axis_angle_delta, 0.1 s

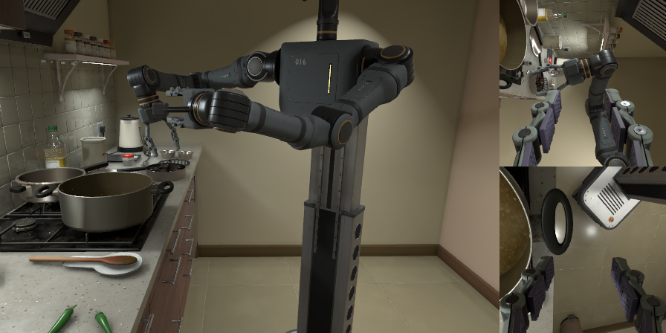R 378 -382 268, -18 22 -96, -67 69 29, 60. L 575 -116 430, -30 -95 -5, -1 -5 100, 46. Camera 1138 512 501, -78 -57 -24, -60 80 2

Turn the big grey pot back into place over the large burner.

done
